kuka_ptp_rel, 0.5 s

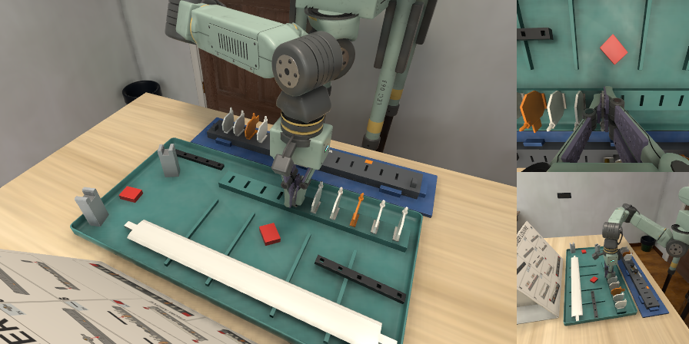R joints 41 110 -79 112 -67 92 66, 639 138 46, 0 0 -100, 12 -99 0, 2. Torso joints 577. Base. Camera 1009 312 468, -61 -42 -67, -55 83 -2

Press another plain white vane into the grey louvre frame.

PTP_REL {A1 0.28, A2 1.11, A3 1.65, A4 -0.91, A5 1.58, A6 1.31, A7 -0.46}
GRIP(0.0)
